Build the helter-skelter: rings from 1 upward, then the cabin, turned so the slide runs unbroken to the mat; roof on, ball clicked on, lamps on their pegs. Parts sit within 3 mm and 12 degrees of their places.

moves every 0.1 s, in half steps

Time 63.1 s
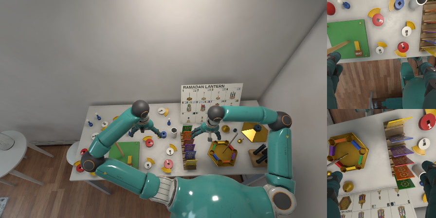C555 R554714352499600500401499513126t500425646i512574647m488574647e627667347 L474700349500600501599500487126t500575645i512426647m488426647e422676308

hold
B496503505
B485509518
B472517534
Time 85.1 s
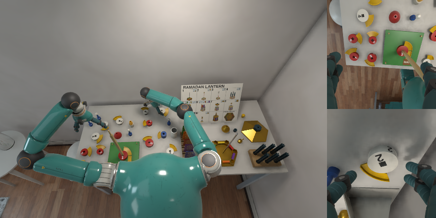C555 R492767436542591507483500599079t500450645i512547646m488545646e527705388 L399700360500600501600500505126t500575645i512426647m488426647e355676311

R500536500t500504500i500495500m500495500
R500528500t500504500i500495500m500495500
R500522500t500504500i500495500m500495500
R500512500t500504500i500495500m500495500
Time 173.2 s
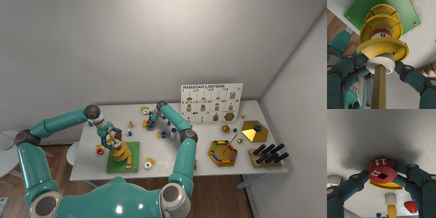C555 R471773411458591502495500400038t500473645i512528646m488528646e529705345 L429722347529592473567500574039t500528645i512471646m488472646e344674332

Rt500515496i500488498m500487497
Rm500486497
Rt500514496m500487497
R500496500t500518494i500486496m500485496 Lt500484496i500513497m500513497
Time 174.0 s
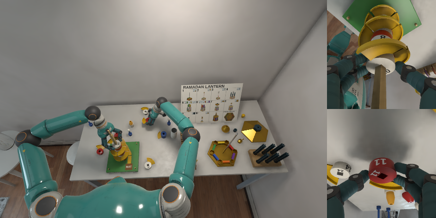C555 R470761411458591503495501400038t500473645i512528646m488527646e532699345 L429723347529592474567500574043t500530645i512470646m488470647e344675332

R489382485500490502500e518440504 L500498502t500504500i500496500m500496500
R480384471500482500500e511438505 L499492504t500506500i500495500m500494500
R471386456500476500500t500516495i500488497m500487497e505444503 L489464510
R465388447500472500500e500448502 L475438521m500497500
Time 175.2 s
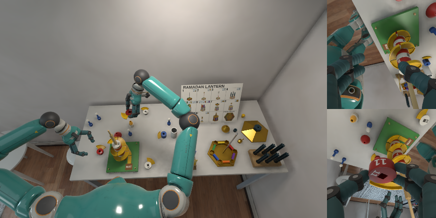C555 R450689379463591479551501414038t500473645i512528646m488527647e524664348 L397709334539591487535499593055t500537645i512465646m488464647e316664296

R452412427500472500500e453452497 L478502464498486500500
R444428417500476500500i500489497e458458494 L493500488
R440456408498484500500
R440482406498490500500t500516495i500488497m500487497
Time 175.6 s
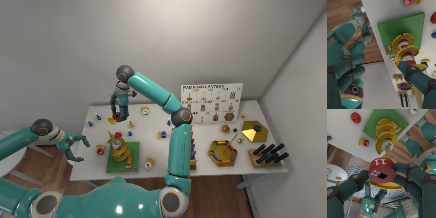C555 R438674361468591473565500424038t500472645i512528646m488527647e515656347 L394709329540591488529499596055t500537645i512465646m488464647e313662288

R449494420t500515495i500489497m500488497
R463502440
R481504469t500517495i500487497m500486497
Rt500515496i500489497m500488497
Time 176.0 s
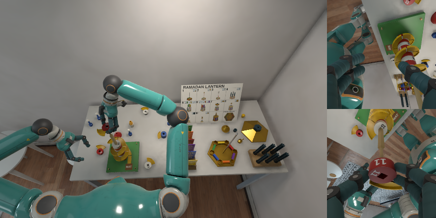C555 R430674348468591472567501426038t500473645i512528646m488527647e512655347 L394709330540591488530499595055t500537645i512465646m488464647e313662288

hold
R500500502
R500502500
R500512500500502498500
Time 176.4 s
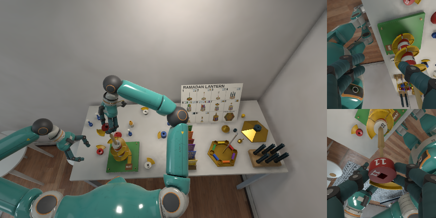C555 R429674348468591472567500426038t500472645i512528646m488527647e512655347 L394709330540591488530499595055t500537645i512465646m488464647e313662288

R500522500501504494500e502502500
R500534500e506506501
R500542500
R500550502
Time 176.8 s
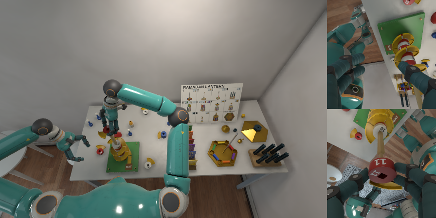C555 R429680348470592473566499424038t500472645i512528646m488527647e513657348 L394709330540591488530499595055t500537645i512465646m488464647e313662288

R500556502
R500556500
R500556500e513526505
R500562500e513528505
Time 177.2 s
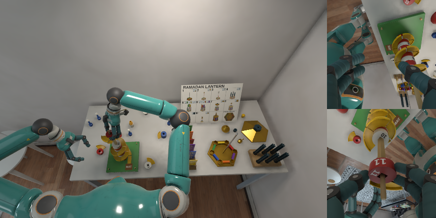C555 R429693348470592473566499424038t500473645i512528646m488527647e515664349 L394709330540591488530499595055t500537645i512465646m488464647e313662288

R502572500t500517495i500487497m500486497e513538505
R501584502t500515496i500489497m500488497e513546505
R500588502t500516495i500488497m500487497e511548505
R500578500t500518494i500486496m500485496e509542504
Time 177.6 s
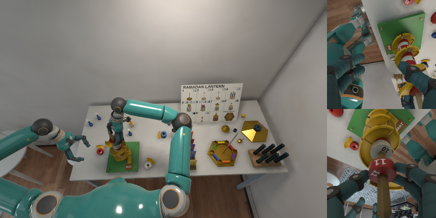C555 R429710348470592473565499424038t500473645i512528646m488527647e518673350 L394709330540591488530500595055t500537645i512465646m488464647e313662288

R500552500t500520493i500485496m500483495
R500526500t500515496i500489497m500488497
hold
hold
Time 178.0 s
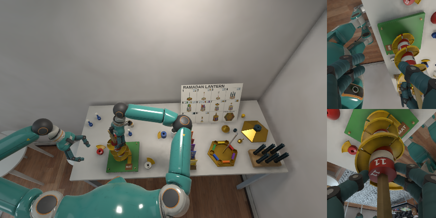C555 R429717348470592473565499424038t500473645i512528646m488527647e519677351 L394709330540591488530499595055t500537645i512465646m488464647e313662288

R500502500t500511497i500491498m500491498 L498514526500480500500t500503500i500496500m500497500
Rt500504499i500497499m500497499 L496528552500458500500
Rt500499500i500501500m500501500 L493542572499442498500
R500498502t500498500i500502500m500502500 L493550581500430500500
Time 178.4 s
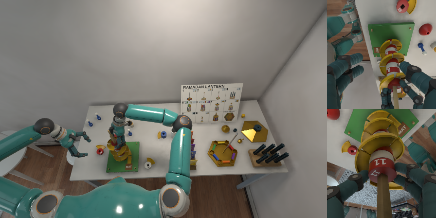C555 R429717348470592473565499424040t500472645i512529646m488528647e519677351 L393714339542591499504500600060t500539645i512462646m488462647e313664290

Rt500497500i500503500m500503500 L492556576500424500500
R501492502t500496500i500504500m500504500 L491560566502420500500
R509468506t500489500i500511500m500511500 L488566549502420500500
R521446517i500508500m500509500 L489572530502420500500e500512508
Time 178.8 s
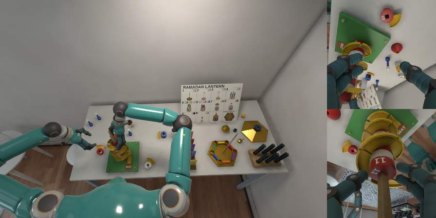C555 R430714349470592473565499424049t500467646i512533646m488533647e519676350 L392727354536591522449500586061t500539645i512461646m488462647e313667293

R545438537 L489578504502420500500
R566448553 L488582483500424500500
R581490540500498500500e559500485 L489598477500432500500e499556520
R587540515500494500500e577522479 L492610484500442500500
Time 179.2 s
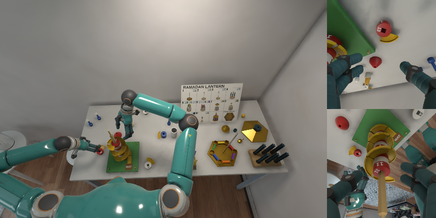C555 R443705357470592473566500425063t500460645i512539646m488540647e527672348 L389745353521591537412501547061t500539645i512461646m488462647e313674295

R580576482500492502500e582542474 L497600495502462500500
R568590457500490502500e577548471 L501574504502482500500
R561600445500490502500e571550468 L501544502
R557600442500490502500e568548463 L500516502500498500500
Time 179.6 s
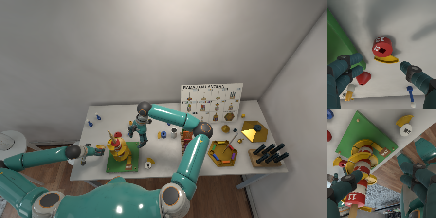C555 R458724350471591471571500429063t500460645i512539646m488540647e545682342 L389762352514590540405501531061t500539645i512461646m488462647e315686301

R557600444500490502500e563546460
R554604445498492500500e555544460
R544608453498494500500
R530606462500494500500
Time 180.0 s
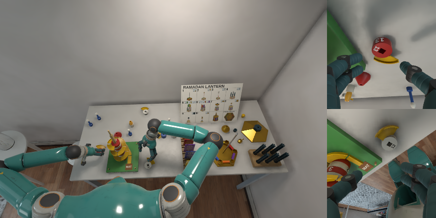C555 R469747338472591469575500434063t500460645i512539646m488540647e556692333 L389762352514590540405501530061t500539645i512461646m488462647e315686301

R513592472
R502570482500498500500
R498538493
hold
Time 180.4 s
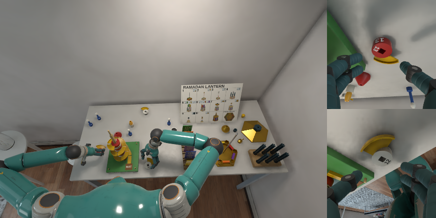C555 R471762334473591468576500435063t500460645i512539646m488540647e558700331 L389762352514590540405501530061t500539645i512461646m488462647e315686301

hold
R500500500
R500502498t500503500i500497500m500497500
R499518496t500505500i500495500m500495500
R496534493500498500500
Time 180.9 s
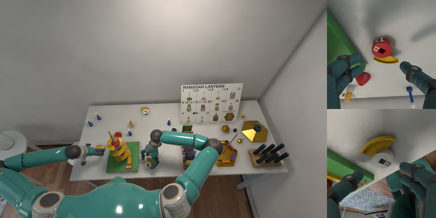C555 R471765334473591468576500435057t500462646i512536646m488537647e558701330 L389762352514590540405501530061t500539645i512461646m488462647e315686301

R495540495t500505500i500495500m500495500
R499538498500498500500t500505500i500495500m500495500
R500532498t500505500i500495500m500495500e496510499
R500524500t500505500i500495500m500494500
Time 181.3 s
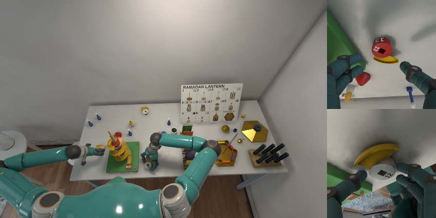C555 R470772333473591468577500436047t500468646i512531646m488532647e556705330 L389762353514590540405501530061t500539645i512461646m488462647e315686301

R500514502t500505500i500495500m500494500
Rt500505500i500495500m500494500
Rt500505500m500494500
Rt500501500m500499500
Ri500495500
R500502500t500500499
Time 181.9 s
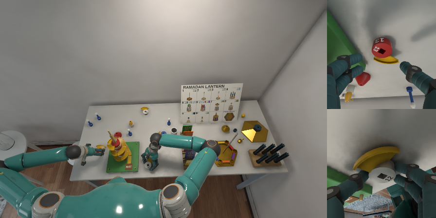C555 R471773333474591468577500436040t500471646i512529646m488528647e556706330 L389762352514590540405501530061t500539645i512461646m488462647e315686301

Rm500499499
Rt500508498i500496499m500493498
Rt500517496i500490498m500487497 L500500500
Rt500524492i500484496m500482495
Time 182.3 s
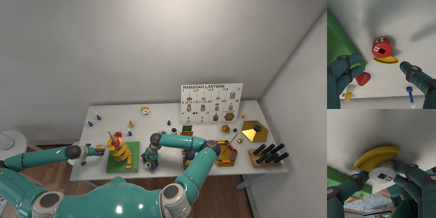C555 R471773333474591468577500436037t500473645i512528646m488527647e556706330 L389762352514590540405501530061t500539645i512461646m488462647e315686301

R500498500i500484496
R500472500i500483495m500481494
R500438502t500519494i500484496m500482495
R500406502t500514495i500488497m500486496
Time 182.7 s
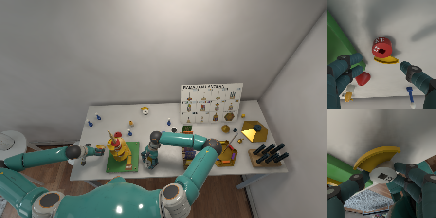C555 R470764333473591468577501436036t500474645i512527646m488527647e557703331 L389762352514590540405501530061t500539645i512461646m488462647e315686301

R498392500500504500500
R494384501500520500500t500516495i500487497m500485496
R489382502498538500500t500518494i500486496m500484495e517430496
R485386503498554501500t500520493i500484496m500482495e519428490
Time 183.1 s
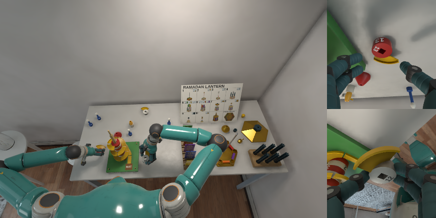C555 R468739334467591475563501422036t500474645i512527646m488526647e559690331 L389762352514590540405501530061t500539645i512461646m488462647e315686301

R481392504500564502500t500521492i500483495e515434487
R478398505500568500500e511436490
R478398505498570500500t500516495i500488497m500486496
R476400505498570501500t500517495i500487497m500485496
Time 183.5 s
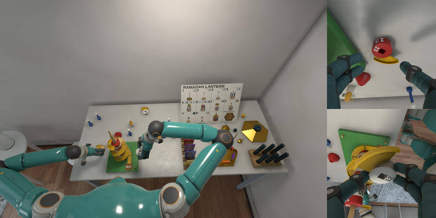C555 R464716335458591494517501401036t500474645i512527646m488526647e561675329 L389762352514590540405501530061t500539645i512461646m488462647e315686301

R476398505500570502500t500519494i500485496m500483496
R476398505498568501500t500521492i500483495m500482494
R476398505498570501500e464420506
R476398507500570500500
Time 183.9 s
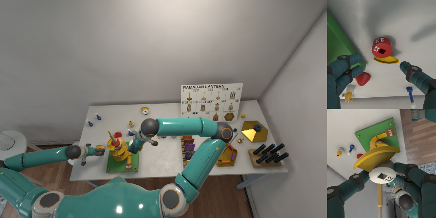C555 R459694337460590515466501406036t500474645i512527646m488526646e556660330 L389762352514590540405501530061t500539645i512461646m488462647e315686301

R471400508500570500500m500482495
R456408512498566501500
R436416520500562502500
R411442528500548500500t500519494i500485496m500484496
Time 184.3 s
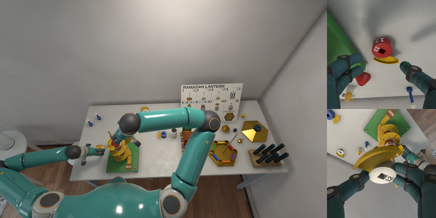C555 R448675340470590531427500431036t500474645i512527646m488526647e539643333 L389762352514590540405501530061t500539645i512461646m488462647e315686301

R395468535500532500500t500515496i500488497m500487497e378452520
R408492533500516500500t500516495m500486496
R432502525t500518494i500486496m500484496
R464504514t500521493i500484495m500483495
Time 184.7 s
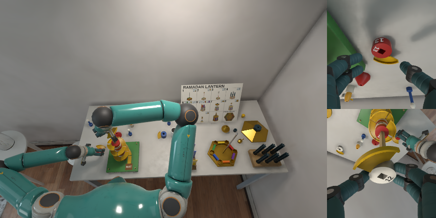C555 R430673347474591533420500439036t500473645i512527646m488526647e518636337 L389762352514590540405501530061t500539645i512461646m488462647e315686301

R486502505t500520493
Rt500518494i500487496m500485496
Rt500515495i500489497m500487496
R502502500 L500502500t500497500i500503500m500503500
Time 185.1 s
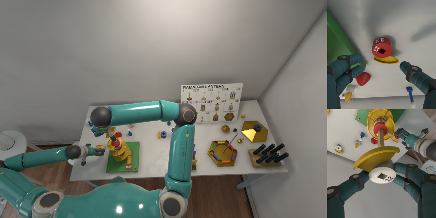C555 R429673347474590534421500439036t500473645i512527646m488526647e517637338 L389762352514590540405501530061t500539645i512461646m488462647e315686301

R502510500496502499500m500487497 L499518504500506500500t500495500i500505500m500505500
R502518499493502496500 L500534510500512500500
R500528498495502497500 L500540510500512500500t500495500i500505500m500505500
R498536500 L501538506500508500500t500496500i500505500m500505500
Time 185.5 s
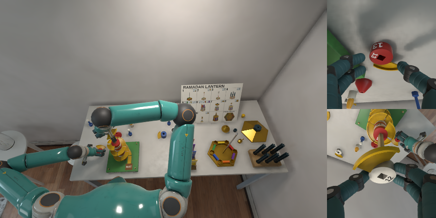C555 R430678347476592531420499440036t500473645i512527646m488526647e516638339 L389769354517590539407501537050t500534645i512466646m488467647e315689301

R500544500498500500500 L500532502t500496500i500505500m500505500
R502550500 L500524500t500496500i500505500m500505500
R500552500e506518510 L500514500t500496500i500505500m500505500
R498554500 Lt500496500i500505500m500505500
